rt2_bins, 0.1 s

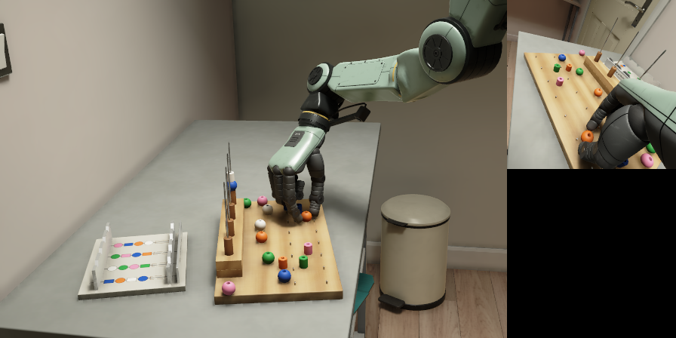R 371 -333 37, -9 16 -98, 87 50 0, 10, tips 19 35 148, 21 77 151, 8 52 90, -13 49 79. Camera 587 813 567, -10 -93 -35, -99 12 -5

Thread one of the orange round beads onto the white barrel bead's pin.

0 128 128 128 128 128 128 248 128 130 128 128 126 128 128 128 128 128 128 128
